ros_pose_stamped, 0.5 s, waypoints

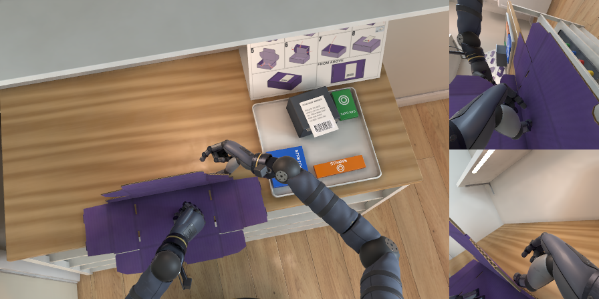R 619 -13 898, -7 85 -53, 97 17 14, 23, tips 14 19 125, 15 70 126, 6 44 74, -10 40 66, -22 39 59. L 524 81 815, 66 19 -73, -29 96 -2, 13, tips 13 -27 124, 15 -67 125, 7 -43 72, -10 -41 64, -21 -40 58. Base. Camera 253 39 2115, 31 -9 -95, -25 -97 1
right_pose: {position: {x: 0.6191, y: -0.0134, z: 0.8977}, orientation: {x: -0.534, y: -0.691, z: -0.358, w: 0.330}}
right_gripper: {position: 0.0230}
right_thumb: {thumb_x: 0.0142, thumb_y: 0.0186, thumb_z: 0.1247}
right_index: {index_x: 0.0152, index_y: 0.0697, index_z: 0.1257}
right_middle: {middle_x: 0.0063, middle_y: 0.0436, middle_z: 0.0740}
right_ring: {ring_x: -0.0097, ring_y: 0.0405, ring_z: 0.0660}
right_little: {little_x: -0.0216, little_y: 0.0392, little_z: 0.0594}
left_pose: {position: {x: 0.5237, y: 0.0809, z: 0.8147}, orientation: {x: -0.139, y: 0.919, z: 0.046, w: 0.365}}
left_gripper: {position: 0.0128}
left_thumb: {thumb_x: 0.0129, thumb_y: -0.0275, thumb_z: 0.1239}
left_index: {index_x: 0.0147, index_y: -0.0673, index_z: 0.1248}
left_middle: {middle_x: 0.0066, middle_y: -0.0433, middle_z: 0.0715}
left_ring: {ring_x: -0.0097, ring_y: -0.0407, ring_z: 0.0637}
left_little: {little_x: -0.0209, little_y: -0.0396, little_z: 0.0577}
base: {forward: 0.0000, left: 0.0000, turn_left: 0.000}

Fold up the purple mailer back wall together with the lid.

right_pose: {position: {x: 0.6608, y: -0.0286, z: 0.8788}, orientation: {x: -0.629, y: -0.611, z: -0.256, w: 0.407}}
right_gripper: {position: 0.0194}
right_thumb: {thumb_x: 0.0141, thumb_y: 0.0220, thumb_z: 0.1247}
right_index: {index_x: 0.0151, index_y: 0.0700, index_z: 0.1257}
right_middle: {middle_x: 0.0062, middle_y: 0.0437, middle_z: 0.0735}
right_ring: {ring_x: -0.0097, ring_y: 0.0405, ring_z: 0.0661}
right_little: {little_x: -0.0214, little_y: 0.0392, little_z: 0.0595}
left_pose: {position: {x: 0.5231, y: 0.0832, z: 0.8043}, orientation: {x: -0.138, y: 0.923, z: 0.053, w: 0.354}}
left_gripper: {position: 0.0167}
left_thumb: {thumb_x: 0.0146, thumb_y: -0.0249, thumb_z: 0.1246}
left_index: {index_x: 0.0147, index_y: -0.0693, index_z: 0.1248}
left_middle: {middle_x: 0.0065, middle_y: -0.0436, middle_z: 0.0716}
left_ring: {ring_x: -0.0098, ring_y: -0.0407, ring_z: 0.0636}
left_little: {little_x: -0.0209, little_y: -0.0396, little_z: 0.0588}
base: {forward: 0.0001, left: 0.0000, turn_left: 0.000}
